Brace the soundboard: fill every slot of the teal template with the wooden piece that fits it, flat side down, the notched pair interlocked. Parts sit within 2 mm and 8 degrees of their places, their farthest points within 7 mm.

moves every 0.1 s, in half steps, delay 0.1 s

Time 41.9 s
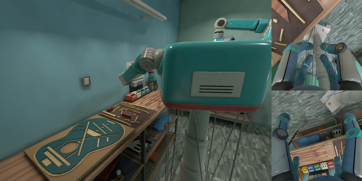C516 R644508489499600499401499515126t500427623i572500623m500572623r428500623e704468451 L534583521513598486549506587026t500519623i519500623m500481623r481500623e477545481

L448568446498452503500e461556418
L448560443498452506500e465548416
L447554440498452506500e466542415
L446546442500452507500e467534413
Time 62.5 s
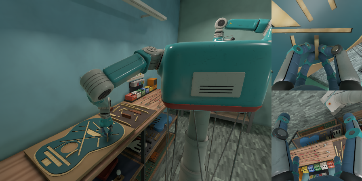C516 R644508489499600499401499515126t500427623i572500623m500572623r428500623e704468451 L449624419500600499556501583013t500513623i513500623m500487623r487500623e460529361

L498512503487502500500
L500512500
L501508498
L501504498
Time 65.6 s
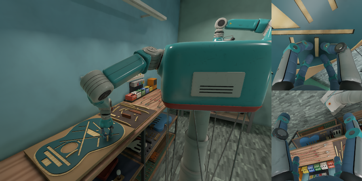C516 R644508489499600499401499515126t500427623i572500623m500572623r428500623e704468451 L449625420499600500557501582026t500520623i520500623m500480624r480500623e460529362

L518496529500508500500
L531498548500512500500
L544500568500514500500
L552500581500512500500
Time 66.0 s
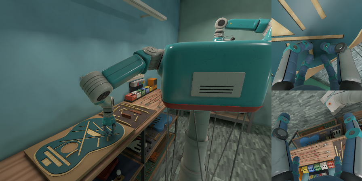C516 R644508489499600499401499515126t500427623i572500623m500572623r428500623e704468451 L453624426499600500561501579026t500520623i520500623m500480624r480500623e458532365

L557498588500512500500
L558498589500514500500
L558498589501514498500e491562576
L558498589501514498500e497562580
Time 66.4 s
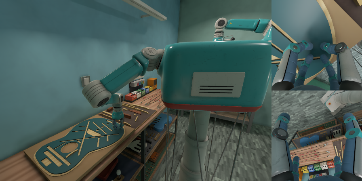C516 R644508489499600499401499515126t500427623i572500623m500572623r428500623e704468451 L465625445498600500569501572026t500520623i520500623m500480624r480500623e454543379

L558498586500514500500e500558587
L558498589498514499500e502556594
L558498589500512497500e511552596
L558500586501512498500e519548594
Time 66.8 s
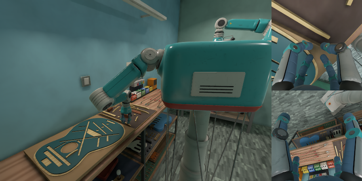C516 R644508489499600499401499515126t500427623i572500623m500572623r428500623e704468451 L478625464499600500576501565026t500520623i520500623m500480624r480500623e453556398

L558500586500514500500e524544595
L556500585500514500500e529538594
L548500573501514498500
L538500556501512498500
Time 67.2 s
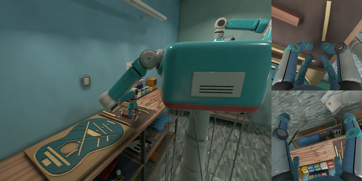C516 R644508489499600499401499515126t500427623i572500623m500572623r428500623e704468451 L490625483499600500582501557026t500520623i520500623m500480624r480500623e458566419

L523498532500508500500
L511498516500506500500
hold
L502498501
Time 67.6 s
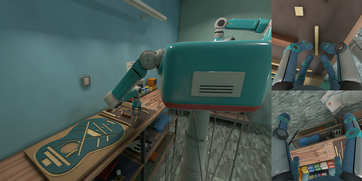C516 R644508489499600499401499515126t500427623i572500623m500572623r428500623e704468451 L496625492500600499586501551026t500520623i520500623m500480624r480500623e462568428

hold
hold
hold
L498506499
L498518499
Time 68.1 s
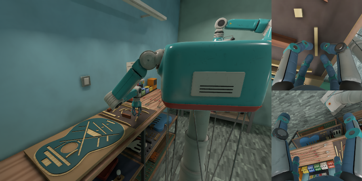C516 R644508489499600499401499515126t500427623i572500623m500572623r428500623e704468451 L496625492500600500586500551026t500520623i520500623m500480624r480500623e462568429

L498530499
L498534499t500496500i495500500m500505500r504500500
L498526499t500495500m500506500r505500500
L498516499t500495500i494500500m500506500r505500500
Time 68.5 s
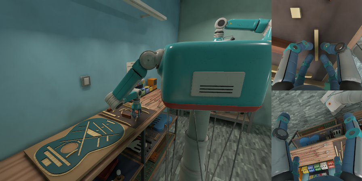C516 R644508489499600499401499515126t500427623i572500623m500572623r428500623e704468451 L496632492500600500586500551025t500519623i519500623m500481624r480500623e463569428

L501506498501498498500t500495500i494500500m500507500r505500500
Lt500495500i494500500m500507500r505500500
L500498497500500500500i496500500m500505499r505500500
Lt500498499i497500498r502500499
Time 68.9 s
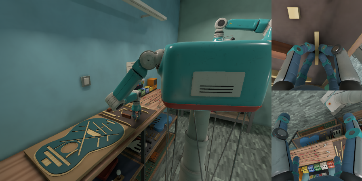C516 R644508489499600499401499515126t500427623i572500623m500572623r428500623e704468451 L496634492500600500586500551014t500514624i514500624m500487625r486500624e463570428

Lt500497498i494500497m500506497r504500498
Lm500506497
L500498500i495500498r504500498
hold
L500496500
L498492499
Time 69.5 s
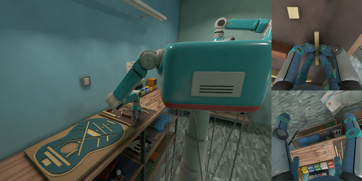C516 R644508489499600499401499515126t500427623i572500623m500572623r428500623e704468451 L496634492500600500586500551012t500513623i513500624m500488624r486500624e463570428

L498482496
L491466486500496500500e489494484
L481454476500492500500e482488471
L465456454500490500500e472478451
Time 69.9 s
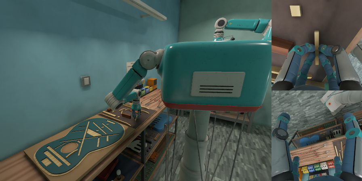C516 R644508489499600499401499515126t500427623i572500623m500572623r428500623e704468451 L495630491500600500585500552012t500513623i513500624m500488624r486500624e462569427

L452468437500490500500e466468432
L443482422500490500500e467462418
L440492420500488500500e473460412
L438498419500488500500
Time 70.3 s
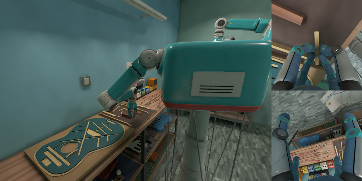C516 R644508489499600499401499515126t500427623i572500623m500572623r428500623e704468451 L485624478500600500581500558012t500513623i513500624m500488624r486500624e455562413

L438498419500488500500
L440498417500488500500
L438498419500488500500
L438498419500488500500e504450421
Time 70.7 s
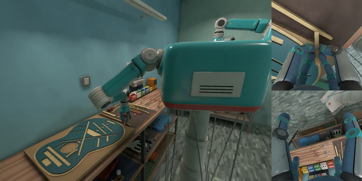C516 R644508489499600499401499515126t500427623i572500623m500572623r428500623e704468451 L472623461500600500575500566012t500513623i513500624m500488624r486500624e451552393

L438498419499490502500e512454424
L438500416499490502500e513450430
L438500416500488500500
L438498419500488500500
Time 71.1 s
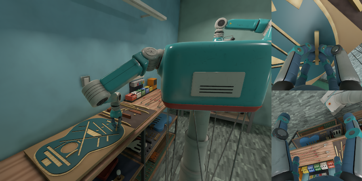C516 R644508489499600499401499515126t500427623i572500623m500572623r428500623e704468451 L458623443500600500570500572012t500513623i513500624m500488624r486500624e453540377

L438498419500488500500
L440498420500488500500
L440498423500488500500e530478457
L450500433500488500500e543508460
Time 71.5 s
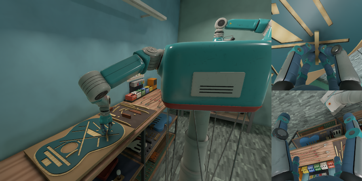C516 R644508489499600499401499515126t500427623i572500623m500572623r428500623e704468451 L445623425500600500563500578012t500513623i513500624m500488624r486500624e456530366

L461500446500490500500e545524466
L477498468499494502500e533522480
L489498484499496502500e520516490
L495498496e514516495
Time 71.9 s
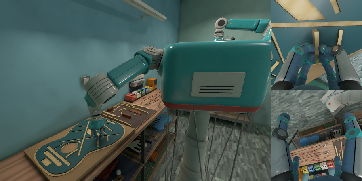C516 R644508489499600499401499515126t500427623i572500623m500572623r428500623e704468451 L436624413500600500557500582012t500513623i513500624m500488624r486500624e465532359

L498498499e512516497
Le508510499
hold
hold
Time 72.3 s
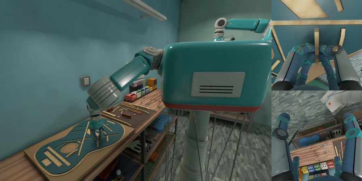C516 R644508489499600499401499515126t500427623i572500623m500572623r428500623e704468451 L436623413500600500556500583012t500513623i513500624m500488624r486500624e467535358

hold
L500506500496500499500
L500512503491500498500
L500512503491500498500
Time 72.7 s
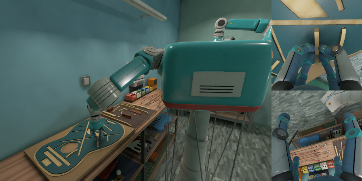C516 R644508489499600499401499515126t500427623i572500623m500572623r428500623e704468451 L436625413500600497556502583012t500513623i513500624m500488624r486500624e467535358

L499512502
L500508500
L500504500
hold
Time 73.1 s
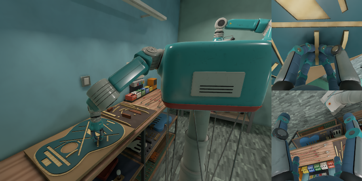C516 R644508489499600499401499515126t500427623i572500623m500572623r428500623e704468451 L436627413501600494556504582012t500513623i513500624m500488624r486500624e465537361

Li496501498m500504498r504501498
L499498502
L499500502
L500502500503500502500
L501502498508500503500
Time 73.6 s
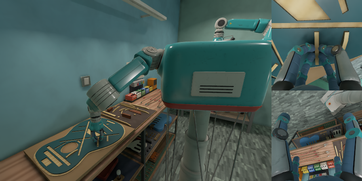C516 R644508489499600499401499515126t500427623i572500623m500572623r428500623e704468451 L436628413501600495556504583012t500513623i513500624m500487624r487500623e465538361

L501500498509500502500
L500500497
L500500497503500500500
hold
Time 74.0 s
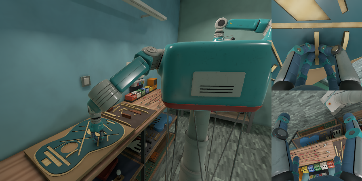C516 R644508489499600499401499515126t500427623i572500623m500572623r428500623e704468451 L436628413499600499556501583012t500513623i513500624m500487624r487500623e467538359

Li495501498r504501498
Li495501498r504501498
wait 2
L500498500t500498499i498501499m500502499r502501499
L500496500t500499500i499500500m500501500r500500501
Lt500502500i502500500m500498500r498500500
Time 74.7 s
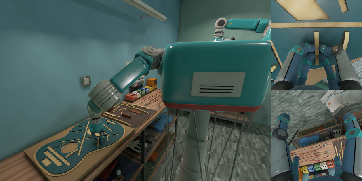C516 R644508489499600499401499515126t500427623i572500623m500572623r428500623e704468451 L436628413500600500556500583012t500513623i513500624m500487624r486500623e467538359

Lt500503500i503500500m500497500r497500500
L500494500t500504499i504500499m500496499r496500499e508506496
L500488500t500506500i507500500m500492500r494500500e512508494
L500482500t500504500i505500500m500494500r496500500e513506492
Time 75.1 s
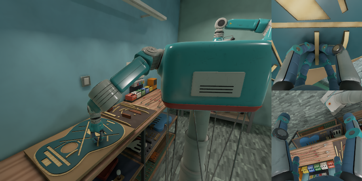C516 R644508489499600499401499515126t500427623i572500623m500572623r428500623e704468451 L436628413500600500556500583018t500516623i515500624m500485624r484500623e468538359

L502480501m500496500e512506494
L508486513500498500500e517522500
L516494529500494500500e518538509
L529498552500492500500m500501500e508542519
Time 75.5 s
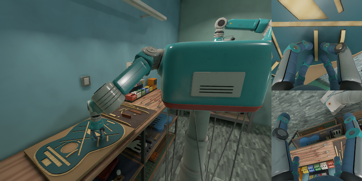C516 R644508489499600499401499515126t500427623i572500623m500572623r428500623e704468451 L436625414500600500556500583027t500520623i520500624m500480624r480500623e471541358

L538498569500492500500e497540530
L546498582500492500500e490542540
L550498590500492500500e488548549
L552498591500492500500e478542556
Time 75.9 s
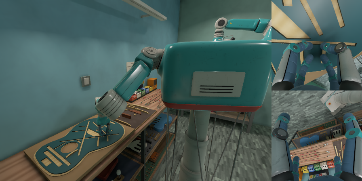C516 R644508489499600499401499515126t500427623i572500623m500572623r428500623e704468451 L444625428500600500551500586026t500520623i520500624m500480624r480500623e471550364

L552498591500492500500
L552498591500492500500
L552496591500492500500
L553496590500492500500
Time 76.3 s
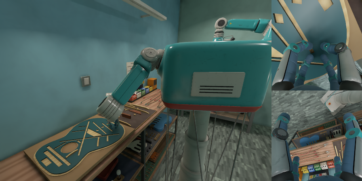C516 R644508489499600499401499515126t500427623i572500623m500572623r428500623e704468451 L456625448500600500546500589026t500520623i520500624m500480624r480500623e467559378

L552498591501492498500e508548583
L550500590501492498500e508544586
L553500590500492500500e493526590
L553498590500492500500e481510596
